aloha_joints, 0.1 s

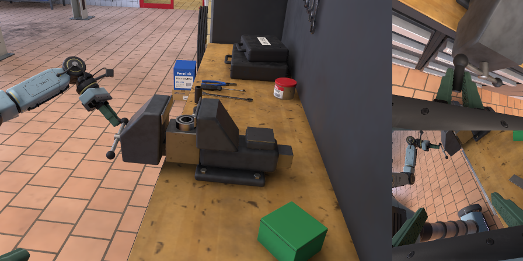R joints 68 37 -39 111 -67 87 2, 374 -72 1276, -15 75 -64, 91 -14 -38, 110. L joints -24 32 66 86 -98 90 -43, 216 636 961, 69 -26 -68, 0 -93 36, 16. Torso joints 401. Camera 572 -204 1449, -10 86 -51, 99 13 2
[-0.425, 0.566, 1.160, 1.493, -1.716, 1.566, -0.748, 0.14, 1.188, 0.653, -0.681, 1.934, -1.177, 1.526, 0.032, 1.00, 0.401]

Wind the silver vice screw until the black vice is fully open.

[-0.416, 0.555, 1.145, 1.458, -1.732, 1.545, -0.790, 0.10, 1.187, 0.654, -0.681, 1.935, -1.178, 1.525, 0.032, 1.00, 0.401]
